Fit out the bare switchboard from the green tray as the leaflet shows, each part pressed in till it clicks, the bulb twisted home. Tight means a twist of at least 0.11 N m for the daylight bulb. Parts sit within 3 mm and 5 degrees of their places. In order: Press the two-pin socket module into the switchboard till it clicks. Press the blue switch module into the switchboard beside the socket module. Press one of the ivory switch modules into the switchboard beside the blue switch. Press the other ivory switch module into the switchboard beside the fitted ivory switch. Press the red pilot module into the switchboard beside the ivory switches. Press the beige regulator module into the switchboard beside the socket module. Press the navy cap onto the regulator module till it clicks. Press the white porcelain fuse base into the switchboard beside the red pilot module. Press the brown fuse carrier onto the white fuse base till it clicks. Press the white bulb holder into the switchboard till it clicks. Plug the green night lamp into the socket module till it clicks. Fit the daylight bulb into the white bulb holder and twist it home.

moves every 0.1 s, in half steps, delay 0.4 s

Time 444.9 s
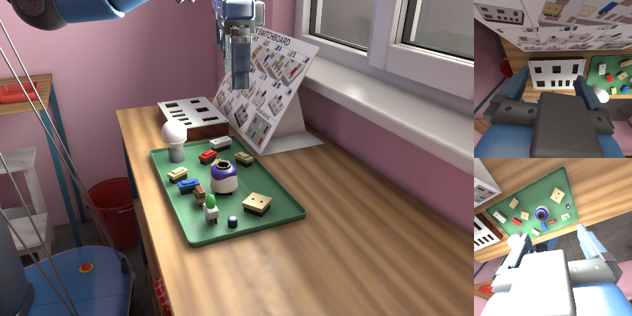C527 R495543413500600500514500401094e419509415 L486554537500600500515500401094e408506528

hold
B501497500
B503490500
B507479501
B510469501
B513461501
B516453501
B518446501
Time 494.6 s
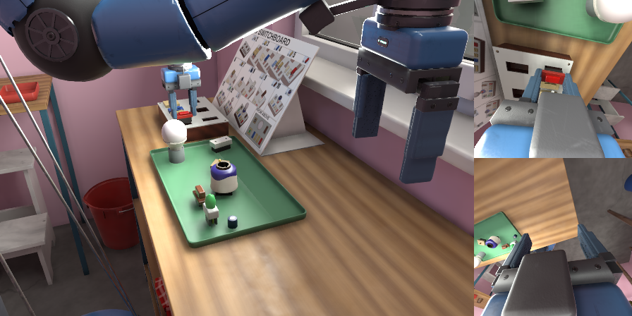C527 R535543339500600500515500401094e459509339 L458593500500600500407500464044e397522449

L498516499
L500520500
L500524500
L502502504
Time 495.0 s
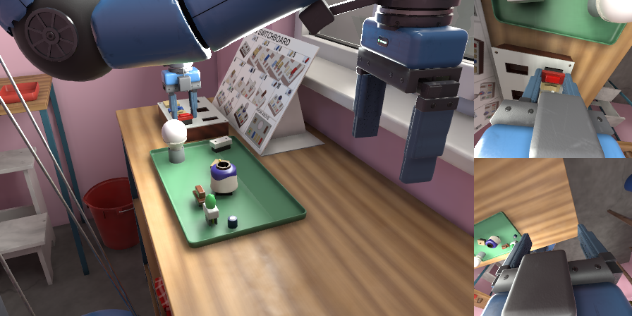C527 R535543339500600500515500401094e459509339 L458595500501600500407501464044e398522449

L502502501
hold
hold
hold
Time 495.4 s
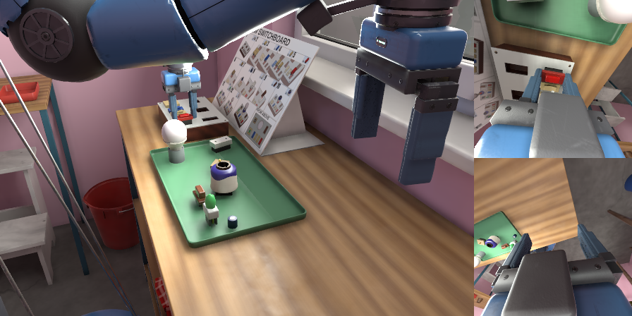C527 R534543339500600500515500401094e459509339 L458595499501600500407501464044e398522449

hold
L500500500
L500496500
hold
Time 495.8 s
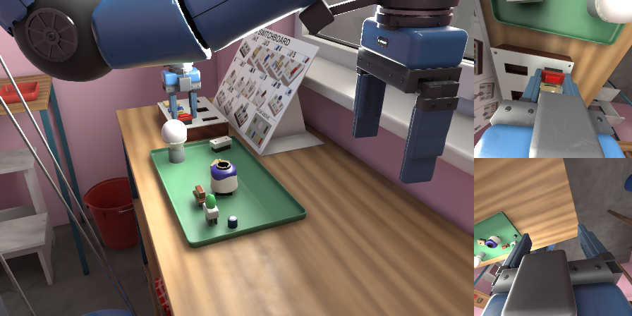C527 R535543339500600500515500401094e459509339 L458595500500600499407500464044e398522449

hold
hold
hold
hold
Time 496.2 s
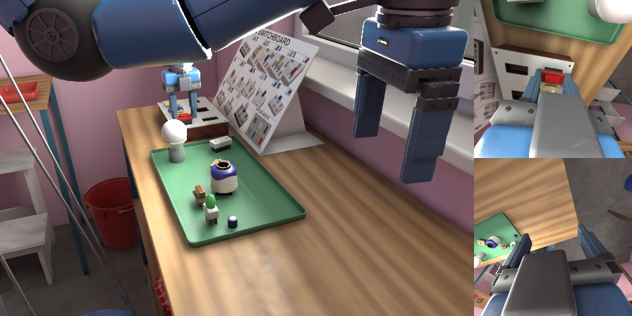C527 R535543339500600500515500401094e459509339 L459594500501600499407500464044e398522449

L502498501
L502494501
L500494500497500500500
L498496496496500499500
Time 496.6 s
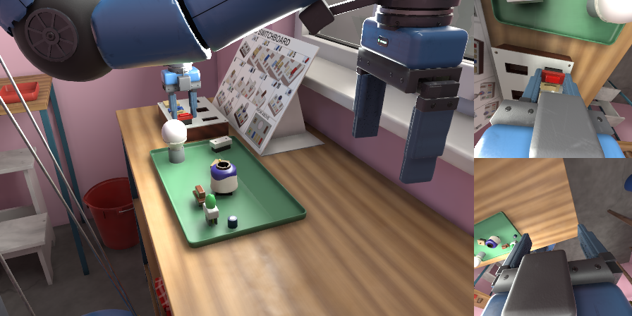C527 R535543339500600500515500401094e459509339 L458594499501600499407500464044e398522449

L498502499496500499500
L500508500
L500510500
L500510500
